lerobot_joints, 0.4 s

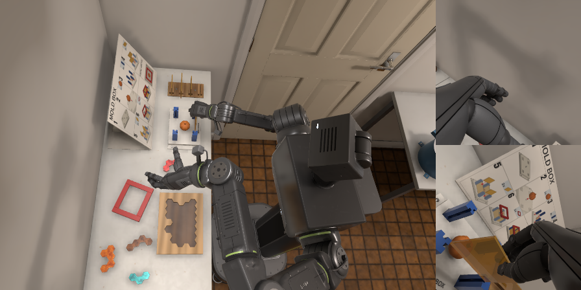R joints -32 16 27 128 0 -59 1, 314 -467 148, -2 -45 -89, 96 -25 11, 0, tips 12 34 105, 23 43 104, 6 45 106, -8 34 51, -17 32 46. L joints 128 19 -97 115 -109 69 -10, 478 -92 568, 36 -78 -52, -77 -56 31, 81, tips 13 10 103, 18 -89 104, 3 -90 105, -11 -90 102, -24 -88 86. Torso joints 919. Base. Camera 487 236 1432, -17 -39 -91, -98 14 13
{"right_j1.pos": -32.3, "right_j2.pos": 15.6, "right_j3.pos": 27.2, "right_j4.pos": 127.6, "right_j5.pos": 0.0, "right_j6.pos": -59.4, "right_j7.pos": 0.7, "right_grip.pos": 0, "right_thumb_x.pos": 11.7, "right_thumb_y.pos": 34.0, "right_thumb_z.pos": 104.7, "right_index_x.pos": 23.3, "right_index_y.pos": 42.9, "right_index_z.pos": 104.4, "right_middle_x.pos": 6.1, "right_middle_y.pos": 45.4, "right_middle_z.pos": 106.4, "right_ring_x.pos": -8.1, "right_ring_y.pos": 33.7, "right_ring_z.pos": 51.0, "right_little_x.pos": -16.9, "right_little_y.pos": 32.1, "right_little_z.pos": 46.0, "left_j1.pos": 127.5, "left_j2.pos": 19.5, "left_j3.pos": -97.2, "left_j4.pos": 114.8, "left_j5.pos": -108.9, "left_j6.pos": 68.8, "left_j7.pos": -9.8, "left_grip.pos": 100, "left_thumb_x.pos": 12.7, "left_thumb_y.pos": 10.3, "left_thumb_z.pos": 103.3, "left_index_x.pos": 17.7, "left_index_y.pos": -89.0, "left_index_z.pos": 104.3, "left_middle_x.pos": 3.3, "left_middle_y.pos": -89.5, "left_middle_z.pos": 105.3, "left_ring_x.pos": -10.5, "left_ring_y.pos": -90.1, "left_ring_z.pos": 102.1, "left_little_x.pos": -23.6, "left_little_y.pos": -87.9, "left_little_z.pos": 85.7, "t1.pos": 918.6, "forward.pos": 0.0, "left.pos": 0.0, "turn_left.pos": 0.0}

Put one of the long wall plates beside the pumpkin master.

{"right_j1.pos": -32.4, "right_j2.pos": 15.3, "right_j3.pos": 27.0, "right_j4.pos": 125.4, "right_j5.pos": -0.3, "right_j6.pos": -57.1, "right_j7.pos": 0.8, "right_grip.pos": 0, "right_thumb_x.pos": 17.0, "right_thumb_y.pos": 64.7, "right_thumb_z.pos": 88.0, "right_index_x.pos": 16.8, "right_index_y.pos": 30.8, "right_index_z.pos": 98.4, "right_middle_x.pos": 3.6, "right_middle_y.pos": 29.5, "right_middle_z.pos": 96.9, "right_ring_x.pos": -8.3, "right_ring_y.pos": 34.0, "right_ring_z.pos": 51.4, "right_little_x.pos": -16.4, "right_little_y.pos": 32.0, "right_little_z.pos": 45.9, "left_j1.pos": 127.5, "left_j2.pos": 19.5, "left_j3.pos": -97.2, "left_j4.pos": 114.9, "left_j5.pos": -108.9, "left_j6.pos": 68.8, "left_j7.pos": -9.8, "left_grip.pos": 100, "left_thumb_x.pos": 12.7, "left_thumb_y.pos": 10.3, "left_thumb_z.pos": 103.3, "left_index_x.pos": 17.7, "left_index_y.pos": -89.0, "left_index_z.pos": 104.3, "left_middle_x.pos": 3.3, "left_middle_y.pos": -89.5, "left_middle_z.pos": 105.3, "left_ring_x.pos": -10.5, "left_ring_y.pos": -90.1, "left_ring_z.pos": 102.1, "left_little_x.pos": -23.6, "left_little_y.pos": -87.9, "left_little_z.pos": 85.7, "t1.pos": 918.6, "forward.pos": 0.0, "left.pos": 0.0, "turn_left.pos": 0.0}
